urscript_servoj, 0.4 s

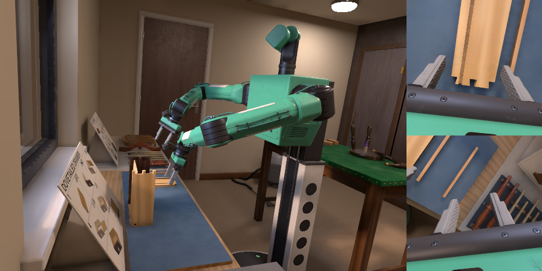R joints 88 67 -104 123 55 -69 15, 545 -334 195, 42 -8 -91, 68 -63 37, 50. L joints 71 -6 -106 81 -128 75 97, 526 -165 44, 35 -1 -94, -1 -100 0, 89. Torso joints 703. Base. Camera 800 1035 506, -33 -92 -19, -94 32 9
servoj([1.5277, 1.1670, -1.8079, 2.1540, 0.9634, -1.2096, 0.2636]) # right
rq_move(138) # right
servoj([1.2467, -0.0966, -1.8557, 1.4222, -2.2361, 1.3100, 1.7000]) # left
rq_move(48) # left
set_torso([0.703])
set_base([0.000, 0.000, 0.0000])

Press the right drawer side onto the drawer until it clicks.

servoj([1.2294, -0.1023, -1.8667, 1.3982, -2.2502, 1.2915, 1.6963]) # left
set_base([0.000, 0.000, 0.0001])
